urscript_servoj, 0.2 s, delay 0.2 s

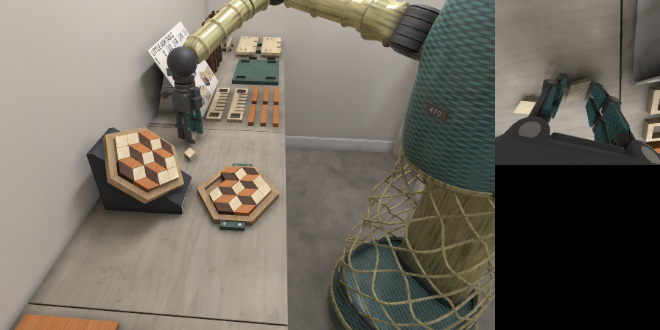R joints 114 68 50 104 95 72 -94, 688 -481 36, -1 0 -100, -81 -58 1, 45. Torso joints 600. Base. Camera 900 472 584, -33 -74 -58, -92 40 0
servoj([1.9927, 1.1799, 0.8778, 1.8086, 1.6640, 1.2521, -1.6348])
rq_move(152)
set_torso([0.600])
set_base([0.000, 0.000, 0.0000])

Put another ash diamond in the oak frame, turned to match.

servoj([1.9857, 1.1799, 0.8738, 1.8091, 1.6578, 1.2398, -1.6339])
set_base([0.000, 0.000, 0.0001])
